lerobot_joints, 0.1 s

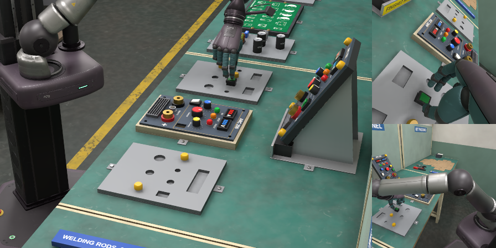R joints -75 53 -30 56 -12 87 108, 431 451 57, 0 0 -100, 61 -80 0, 30, tips 15 24 124, 24 70 126, 7 69 125, -10 41 65, -21 39 59. Torso joints 519. Base. Camera 1744 -599 870, -71 48 -51, 56 83 0
{"j1.pos": -75.1, "j2.pos": 52.6, "j3.pos": -29.6, "j4.pos": 56.1, "j5.pos": -12.3, "j6.pos": 86.7, "j7.pos": 108.5, "grip.pos": 32, "thumb_x.pos": 15.3, "thumb_y.pos": 24.1, "thumb_z.pos": 124.4, "index_x.pos": 23.7, "index_y.pos": 69.8, "index_z.pos": 125.8, "middle_x.pos": 6.6, "middle_y.pos": 69.5, "middle_z.pos": 125.1, "ring_x.pos": -9.7, "ring_y.pos": 40.7, "ring_z.pos": 65.5, "little_x.pos": -21.0, "little_y.pos": 38.8, "little_z.pos": 59.4, "t1.pos": 519.1, "forward.pos": 0.0, "left.pos": 0.0, "turn_left.pos": 0.0}

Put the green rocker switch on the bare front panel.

{"j1.pos": -75.1, "j2.pos": 52.7, "j3.pos": -29.5, "j4.pos": 56.1, "j5.pos": -12.2, "j6.pos": 86.5, "j7.pos": 108.5, "grip.pos": 32, "thumb_x.pos": 15.4, "thumb_y.pos": 23.9, "thumb_z.pos": 124.5, "index_x.pos": 23.7, "index_y.pos": 69.9, "index_z.pos": 125.8, "middle_x.pos": 6.6, "middle_y.pos": 69.0, "middle_z.pos": 125.1, "ring_x.pos": -9.8, "ring_y.pos": 40.7, "ring_z.pos": 65.7, "little_x.pos": -21.3, "little_y.pos": 39.1, "little_z.pos": 59.1, "t1.pos": 519.1, "forward.pos": 0.0, "left.pos": 0.0, "turn_left.pos": 0.0}
